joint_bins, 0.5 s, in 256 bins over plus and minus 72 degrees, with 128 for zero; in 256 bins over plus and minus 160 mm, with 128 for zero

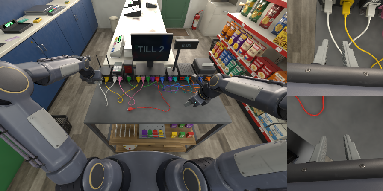R joints -9 5 -20 117 -3 43 -53, 406 -254 987, 25 23 -94, 67 -74 0, 33. L joints 6 27 -1 89 -24 42 5, 574 303 981, 37 0 -93, 0 -100 0, 26. Torso joints 499. Base. Head 0 52. Camera 48 0 1506, 62 0 -79, 0 -100 0

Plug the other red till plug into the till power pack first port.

109 149 142 123 134 126 117 76 139 95 127 160 134 127 112 71 128 128 128 128 128 128
